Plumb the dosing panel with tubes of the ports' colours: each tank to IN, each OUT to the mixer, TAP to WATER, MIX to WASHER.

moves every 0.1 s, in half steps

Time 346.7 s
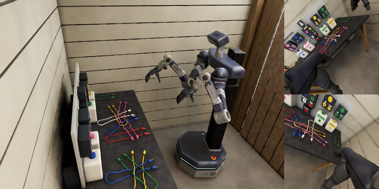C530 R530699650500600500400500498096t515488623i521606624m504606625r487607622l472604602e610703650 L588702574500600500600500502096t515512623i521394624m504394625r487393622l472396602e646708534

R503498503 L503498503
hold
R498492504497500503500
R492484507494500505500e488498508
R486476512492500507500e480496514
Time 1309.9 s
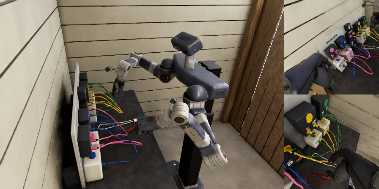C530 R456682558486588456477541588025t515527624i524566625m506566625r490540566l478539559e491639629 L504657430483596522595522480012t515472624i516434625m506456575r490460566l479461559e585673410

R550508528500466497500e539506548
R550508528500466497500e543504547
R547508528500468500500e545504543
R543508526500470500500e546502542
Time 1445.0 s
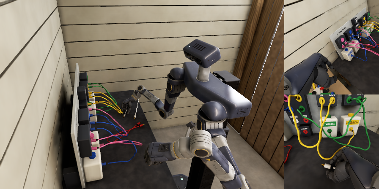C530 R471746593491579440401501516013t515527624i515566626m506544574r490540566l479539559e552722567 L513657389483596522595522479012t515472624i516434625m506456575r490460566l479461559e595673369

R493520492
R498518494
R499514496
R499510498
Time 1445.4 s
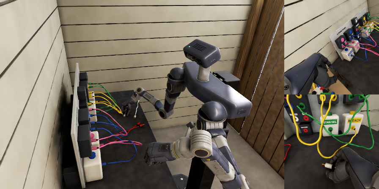C530 R469750592491579439401500515013t515527624i515566626m506544574r490540566l479539559e552723566 L514657389483596522595522479012t515472624i516434625m506456575r490460566l479461559e595673369

R500504500
L501500502
Rt499504500i500496500
Ri500495500
Rt499505500i500495500
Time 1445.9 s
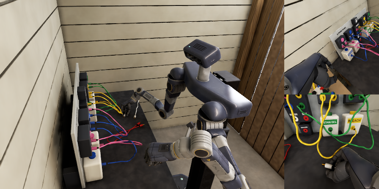C530 R469750592491579439401500515010t516529624i515564626m506544574r490540566l479539559e552723566 L514657389483596522595522479012t515472624i516434625m506456575r490460566l479461559e595673369

Rt499505500i500494500
Ri500494500
Rt499505500i501493500
Rt500503499i501494498
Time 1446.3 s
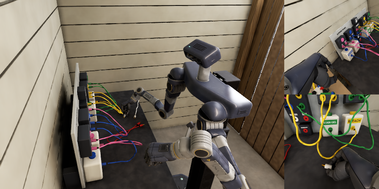C530 R469750592490579440401500515005t515532625i515560627m506544574r490540566l479539559e552723566 L514657389483596522595522479012t515472624i516434625m506456575r490460566l479461559e595673369

Rt500512496i502485495m500500498r500500498l500500499
Rt501520493i504478491m500500497r500500497l501500497
Rt501523492i504476490m500500497
Rm500500497r500500497l501501497
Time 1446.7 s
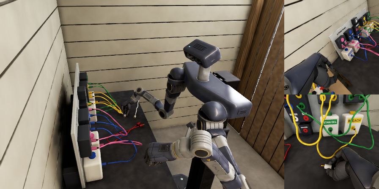C530 R469750592491579439401500515003t516533624i519557626m506544572r490540564l479539557e552723566 L514657389483596522595522479012t515472624i516434625m506456575r490460566l479461559e595673369

Rm500500497r500500497l501500497
Rm500500497l500500498
R504500499m500500497r500500497l500500498
R506494495
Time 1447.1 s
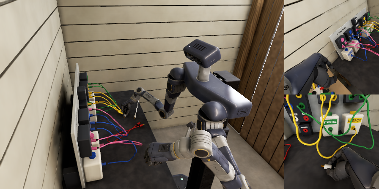C530 R469750592491579439401500515003t515534624i520558626m506544568r490540560l479539554e552723566 L514657389483596522595522479012t515472624i516434625m506456575r490460566l479461559e595673369

R511488491500502500500m500500497r500501497l500501498
R515480487500506500500t503516495i499483493m500500497l500501498
R521478482499510496500t503510497i498488496m500500497r500501498
R525480476498512494500t504512497i499487496m500501497l500501499
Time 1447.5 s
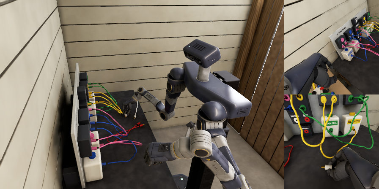C530 R472746589489579440402502520003t513533624i517558626m507544564r490541558l479540552e554724562 L514657389483596522595522479012t515472624i516434625m506456575r490460566l479461559e595673369

R528482474496514493500t503514496i501485495r499501499l500501499
R528484474497514490500t503517495i502482493
R521488479498512491500t503519494i503481492r500501499
R517492486498508494500t504521493i504479491r500501499
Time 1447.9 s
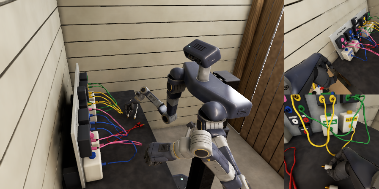C530 R477743584488579439405508529004t513533625i516557626m507545562r490542557l478541551e557726554 L514657389483596522595522479012t515472624i516434625m506456575r490460566l479461559e595673369

R510496494t503519494i503482493
Rt502513497i501488496r500501499
R500500500500500500500t502512497i501489496
Rt503512497
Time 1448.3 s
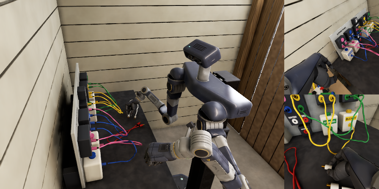C530 R479743582488578439405510531004t513532625i516557626m507545562r490543556l478541551e558726553 L514657389483596522595522479012t515472624i516434625m506456575r490460566l479461559e595673369

hold
R503496495500504497500
R504494483500506494500
R504490468502512490500
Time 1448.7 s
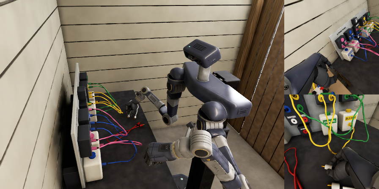C530 R479742580488579440406512533004t514532625i516558626m507545562r490543556l478541551e558727551 L514657389483596522595522479012t515472624i516434625m506456575r490460566l479461559e595673369

R505486454503518485500
R506482442500524479500
R505482438497526479500t502514496i502486496
R500484439493528480500t502516495i503484495
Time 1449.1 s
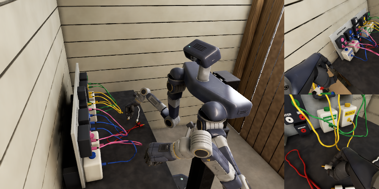C530 R479739568490581442416524549004t514532625i516558626m507545562r490543556l478541551e561727544 L514657389483596522595522479012t515472624i516434625m506456575r490460566l479461559e595673369

R497488442489530481500t502518494i503482493
R495490441486530480500t503520493i503480492
R492490444484528482500t503518494i503482493
R486492446481530484500t503512497i502489496
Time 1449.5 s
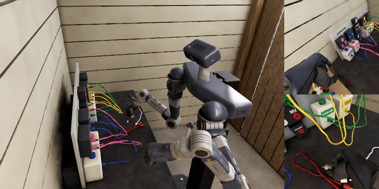C530 R478736555488577437433541562004t513533625i516557626m507545562r490543556l478541551e563727543 L514657389483596522595522479012t515472624i516434625m506456575r490460566l479461559e595673369

R480492449483530486500
R474492448483530486500i502488496
R466490448482530489500
R457490453484528490500
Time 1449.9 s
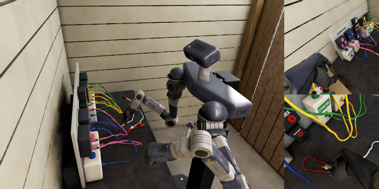C530 R472734543480570431453555569004t513533625i516558626m507545562r490543556l478541551e559727547 L514657389483596522595522479012t515472624i516434625m506456575r490460566l479461559e595673369

R449490459485526492500e455494546
R444488466484524493500
R441484477482520494500
R438480480482516497500t503511497
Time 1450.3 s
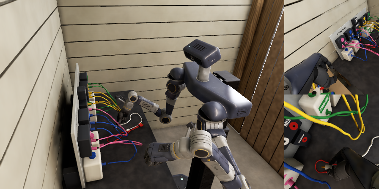C530 R459731535471563428469565569004t513533625i516558627m507545562r490543556l478541551e548725557 L514657389483596522595522479012t515472624i516434625m506456575r490460566l479461559e595673369

R439480484483514499500
R443480486486512499500
R447480490490512498500
R451480492496514498500
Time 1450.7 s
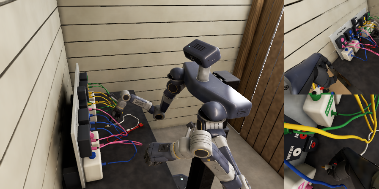C530 R445727531465556425477573565004t513533625i516558627m507545562r490543556l478541551e536721561 L514657389483596522595522479012t515472624i516434625m506456575r490460566l479461559e595673369

R455482494499514498500
R461482497499512498500e459478511
R465484499499512498500e462478511
R467486502500512497500
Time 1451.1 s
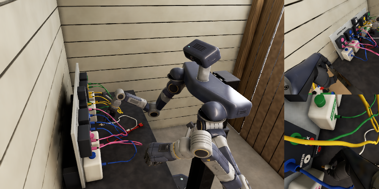C530 R436723530459556428484574566004t513533625i516558627m507545562r490543556l478541551e526716563 L514657389483596522595522479012t515472624i516434625m506456575r490460566l479461559e595673369

R470486502500512497500
R473486502500512497500
R477488501500510497500
R483492502500506497500
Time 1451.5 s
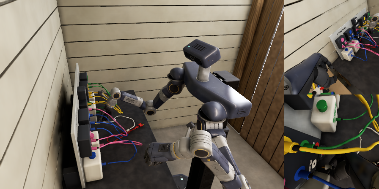C530 R430721530455557431491574567004t513533625i516558627m507545562r490543556l478541551e520712563 L514657389483596522595522479012t515472624i516434625m506456575r490460566l479461559e595673369

R491494502500504497500
R497496503t504511497
hold
hold
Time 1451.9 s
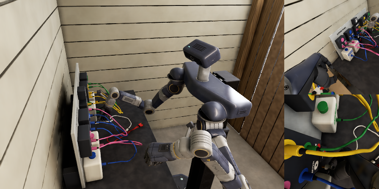C530 R427720530454558432494574567004t514533625i516558627m507545562r490543556l478541551e518711563 L514657389483596522595522479012t515472624i516434625m506456575r490460566l479461559e595673369

hold
R497498500500502500500
R493498498500506497500
R489496496500508494500
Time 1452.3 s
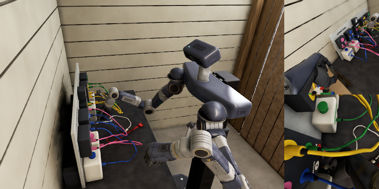C530 R426720530453558433496574567004t514533625i516558627m507545562r490543556l478541551e517710563 L514657389483596522595522479012t515472624i516434625m506456575r490460566l479461559e595673369

R486496496502510493500
R489496496502508496500
R493496498500506497500
R497498500500504497500
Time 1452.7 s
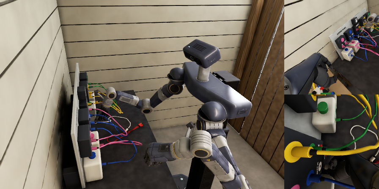C530 R424720529452560436502573568004t514533625i516558627m507545562r490543556l478541551e513707561 L513657389483596522595522479012t515472624i516434625m506456575r490460566l479461559e595673369

Rt502512497
hold
hold
R498500501t503513496i502485495
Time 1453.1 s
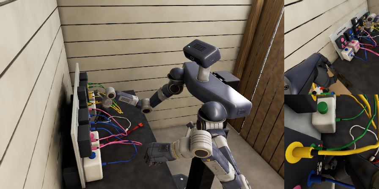C530 R423720529452561437503573568004t513533625i516558627m507545562r490543556l478541551e512707561 L514657389483596522595522479012t515472624i516434625m506456575r490460566l479461559e595673369

R496500501t503515495i502484494
R494498500
R493498501
R490498498i502484494
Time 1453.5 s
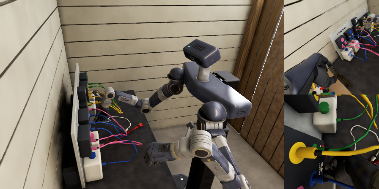C530 R422720529452561437503573568004t513533625i516558626m507545562r490543556l478541551e511706561 L514657389483596522595522479012t515472624i516434625m506456575r490460566l479461559e595673369

R489500496t504518494i503481493
R487498498t504516495i503482493
R486498496t505518494i503479492
Rt506520493i503476490
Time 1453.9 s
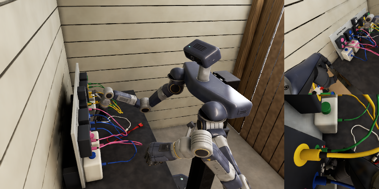C530 R420720529452561437504573568002t510535624i516559626m507545562r490543556l478541551e510705560 L514657389483596522595522479012t515472624i516434625m506456575r490460566l479461559e595673369

Rt508523492i505474489
Rt509525491i506472487
Rt509526490i503469485
hold
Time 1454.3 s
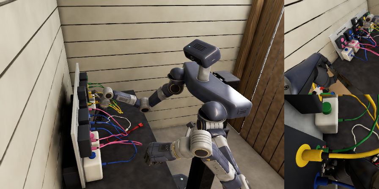C530 R420720529452561437504573568000t507537623i516558626m507545562r490543556l478541551e510705560 L514657389483596522595522479012t515472624i516434625m506456575r490460566l479461559e595673369

hold
R496496493
R495494491t511524490i505470486
R495492488
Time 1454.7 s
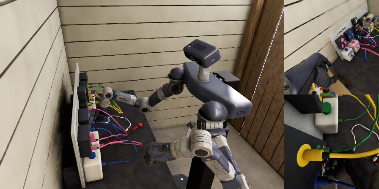C530 R419720529452562438505573568000t507538623i516559627m507545562r490543556l478541551e509704560 L514657389483596522595522479012t515472624i516434625m506456575r490460566l479461559e595673369

R495492488
R494492490
hold
Rt510522492i505470487
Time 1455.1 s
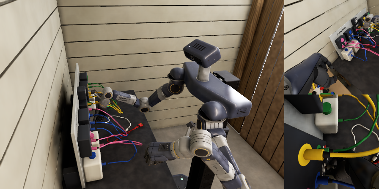C530 R419719529452562438505573568000t507539623i516559627m507545562r490543556l478541551e509704560 L514657389483596522595522479012t515472624i516434625m506456575r490460566l479461559e595673369

hold
hold
R494492487
R493490485
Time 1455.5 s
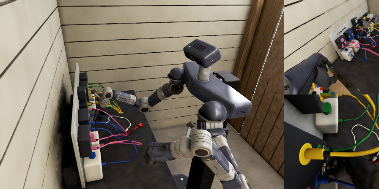C530 R419719528452562438505573569000t507539623i515561627m507545562r490543556l478541551e509704560 L514657389483596522595522479012t515472624i516434625m506456575r490460566l479461559e595673369

R491488484
R491488484
R491490484
hold
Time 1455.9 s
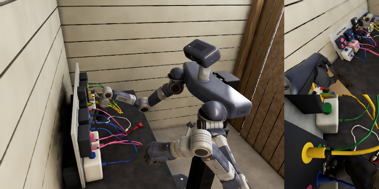C530 R419718528452562438505573568000t508540623i515561627m507545562r490543556l478541551e508704560 L514657389483596522595522479012t515472624i516434625m506456575r490460566l479461559e595673369

hold
hold
hold
R495494491
R496496493t508518493i505470488
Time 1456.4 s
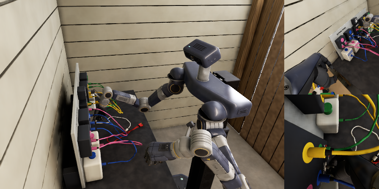C530 R419718528452561437504573568000t509540623i515560627m507545562r490543556l478541551e508704560 L514657389483596522595522479012t515472624i516434625m506456575r490460566l479461559e595673369

R497498497t508515495i505474490
R499498498t507509497i503480493m500500501r500500501
Rt506504499i502487496m500499503r500499502l501500502
R500500494500498500500t504502500i502490497m500499504r500499503l501499503
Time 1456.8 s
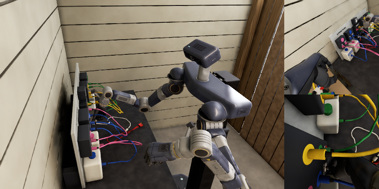C530 R419718529451561437504573568000t512542622i516554626m507545563r490542557l478541551e509704560 L514657389483596522595522479012t515472624i516434625m506456575r490460566l479461559e595673369

Rt504504499i502489496
Rt503505499i502488496
Rt503506498
Rt502501499i501494497m500500502r500500502l500500501
Rt501493501i499504499m500499505r499500503l500500502
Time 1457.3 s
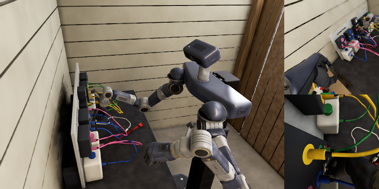C530 R419718529452561437504573568000t514542623i517553626m507544567r490542559l479540554e509704560 L514657389483596522595522479012t515472624i516434625m506456575r490460566l479461559e595673369

Rt501487502i498511500m500500506r500500504l501498503
Rt501486502i498512500m500500502r500500504l501498503
R502498496t501487501i498512500m500500502r500500502l500499503
Rt501489501i499505500m500500502r500500502
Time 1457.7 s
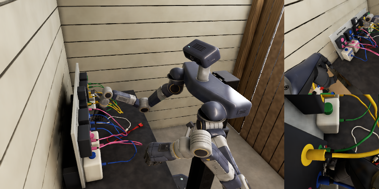C530 R419719528452561437504573568008t515532624i515565625m507544571r490542564l479539558e509704560 L513657389483596522595522479012t515472624i516434625m506456575r490460566l479461559e595673369

Rt501490500i500501500
Rr500499501l500500501
Rt501492500r500499501
R500490494i500499500
hold
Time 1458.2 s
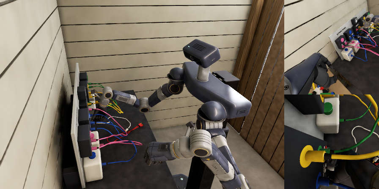C530 R419719529452560437503574568013t515527624i515566625m507544574r490541565l478539559e509704560 L513657389483596522595522479012t515472624i516434625m506456575r490460566l479461559e595673369

hold
R503490495501498502500
R507490496t500495501
R514492498501494507500
R521494500499490514500e527520513
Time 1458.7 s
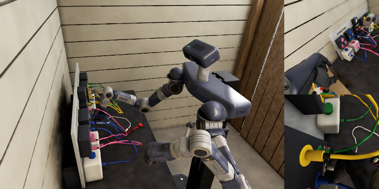C530 R419719529452559435500574567015t517526625i515566625m507544574r490541565l478539559e511706561 L513657389483596522595522479012t515472624i516434625m506456575r490460566l479461559e595673369

R527498503497488515500
R525500505497488515500t497499500
R520502504498490513500
R512502505498492510500t498502500
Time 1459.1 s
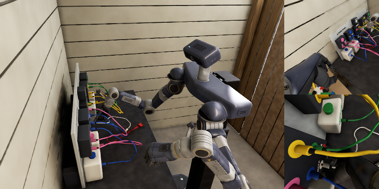C530 R424718529451552430487575565017t515523625i515566625m507544574r490541566l478539559e518711563 L514657389483596522595522479012t515472624i516434625m506456575r490460566l479461559e595673369

R505500503t500504500
R503500503
Rt501503500
hold
Rt500504500i500497500
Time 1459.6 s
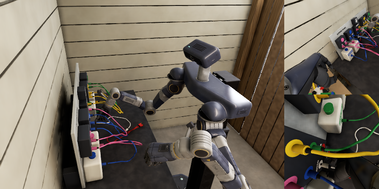C530 R425719529451551429484575565012t515528625i515566625m507544574r490541566l478539559e520712563 L514657389483596522595522479012t515472624i516434625m506456575r490460566l479461559e595673369

R503502500t501508498i501493498
R503504500t500504500i500497500
R503506497t500505499i500496499
R503508497t501512496i502489497m500500498r500500498l501501498
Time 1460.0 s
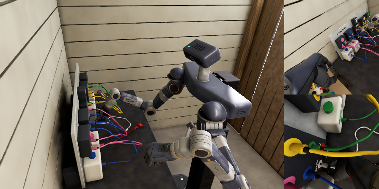C530 R425720529452551429484575565003t515534624i516561625m507544574r490541565l478539559e520712563 L514657389483596522595522479012t515472624i516434625m506456575r490460566l479461559e595673369

R503508497t500502500i500499500m500500501r500500501l501500500
R502506499501502502500t501509497i501492497m500500499r500500499l500500499
Rt500503499i500497499m500500498r500500498l500500498
R503500500500500500500t500502499i500498499
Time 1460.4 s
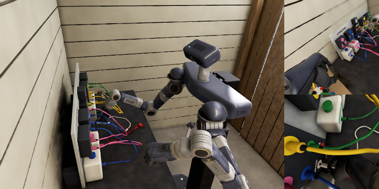C530 R425721529451551430484574565000t516539623i516557624m507544572r490541564l479539557e521713562 L514657389483596522595522479012t515472624i516434625m506456575r490460566l479461559e595673369

Ri500499500m500500498
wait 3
Rm500500499r500501499
Rm500500498l500501499
hold
Rr500500499
hold
hold
R499496498
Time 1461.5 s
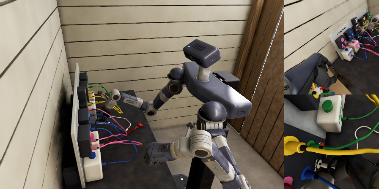C530 R425721529451551430484574565000t516538623i516557624m507544569r490541561l478540555e521713562 L514657389483596522595522479012t515472624i516434625m506456575r490460566l479461559e595673369

R493494498
R492492497
R490492495m500500501
Rr500500501
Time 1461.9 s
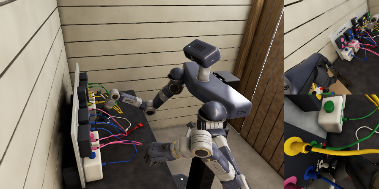C530 R424720528451552430484574565000t515539622i516558624m507544569r490541561l478540555e519712562 L514657389483596522595522479012t515472624i516434625m506456575r490460566l479461559e595673369

Rl501500501
R495496497
Rt501501500
hold
R490494495
R485492492m499500501
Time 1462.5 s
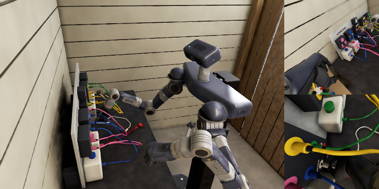C530 R424720528451552430485574565000t515540622i516558624m507544570r490541562l479540556e519712562 L514657389483596522595522479012t515472624i516434625m506456575r490460566l479461559e595673369

R481490490
R480490488i501495499
hold
R498496491
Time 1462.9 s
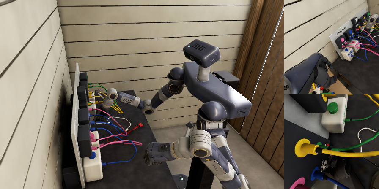C530 R420719528451552430484574565000t515540622i516560625m506544571r490541562l479540556e516710562 L513657389483596522595522479012t515472624i516434625m506456575r490460566l479461559e594673369

hold
hold
hold
hold
R502498499t500500501i500495499r500499501l500499501
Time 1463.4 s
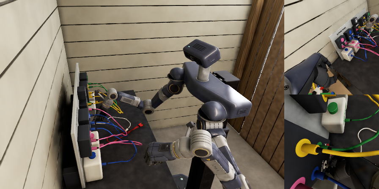C530 R420718528451551430484574565000t515540622i516560625m506544571r490541562l479540556e516710562 L514657389483596522595522479012t515472624i516434625m506456575r490460566l479461559e595673369

R503498503500500500500t500496501i500499500m500500502r500500502
Rt500492501i500502500r500499503l500500502
Rt500492501i500503500m500500502l500500502
Rm500500502
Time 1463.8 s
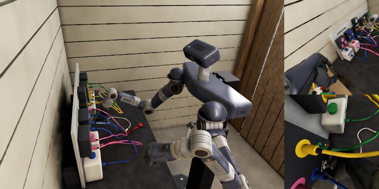C530 R420718528451552430485574565004t516534624i516562625m506544573r491540565l479540558e516710562 L514657389483596522595522479012t515472624i516434625m506456575r490460566l479461559e595673369

Rt499497501i499502501
R505500503t499497501l500500501
R511500504
R518502506500498500500
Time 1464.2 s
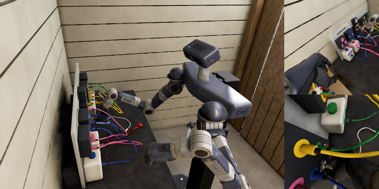C530 R421718528451552430484574565009t515530625i515564626m506544574r491540565l479539559e517710562 L514657389483596522595522479012t515472624i516434625m506456575r490460566l479461559e595673369

R521506509
R521508509499498498500t500501499i500498499
R515506505
R508502503t500501500
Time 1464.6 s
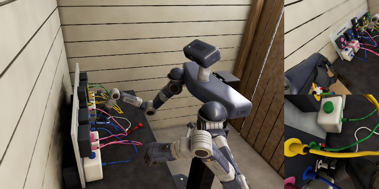C530 R425720529452551429484574565008t515531624i515563625m506544574r491540565l479539560e520713562 L514657389483596522595522479012t515472624i516434625m506456575r490460566l479461559e595673369

hold
hold
hold
R502502499t500502500
R500506497502498499500t500501500
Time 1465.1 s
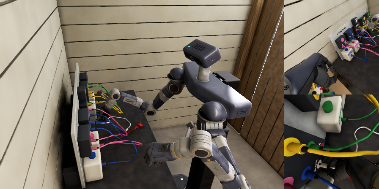C530 R425721529452552429484574565007t515532625i515562625m506544574r491540565l479539560e521713562 L514657389483596522595522479012t515472624i516434625m506456575r490460566l479461559e595673369

R500506494
R500504494
hold
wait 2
Rt500506500i500496501
